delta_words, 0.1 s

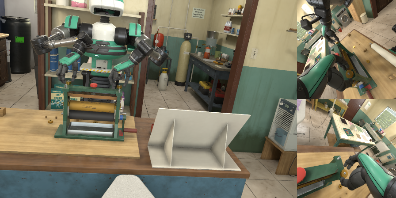R -352 346 1210, 0 100 -1, -60 -1 -80, 35, tips 16 23 124, 24 74 125, 6 73 125, -10 40 66, -21 39 60. L -104 345 1240, 0 100 -1, 100 0 8, 35, tips 15 -23 124, 24 -73 125, 6 -73 125, -10 -40 66, -21 -39 59. Base. Camera 630, 4 31 95, 99 -12 0

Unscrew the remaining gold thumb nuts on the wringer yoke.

R down 6 tipaway 0 close 19t500510498i499495499m500495499r500500498l500500499 L down 6 close 23t500488497i499507499m499507498r500500499l500500499
